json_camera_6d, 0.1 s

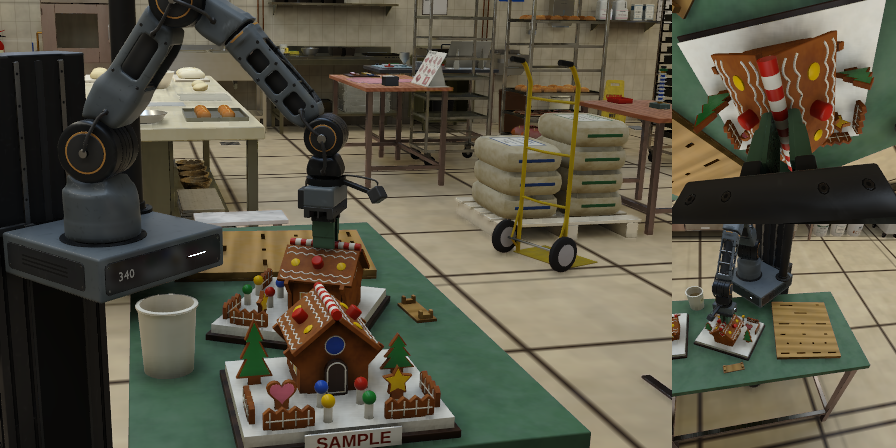R -18 29 1529, -1 97 24, -28 23 -93, 13. Base. Camera 559, 1 -97 -25
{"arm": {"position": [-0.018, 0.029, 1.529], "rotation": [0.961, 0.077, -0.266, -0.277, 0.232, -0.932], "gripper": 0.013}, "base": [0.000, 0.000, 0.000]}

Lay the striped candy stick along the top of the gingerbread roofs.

{"arm": {"position": [-0.018, 0.029, 1.529], "rotation": [0.961, 0.077, -0.266, -0.277, 0.232, -0.932], "gripper": 0.026}, "base": [0.000, 0.000, 0.000]}
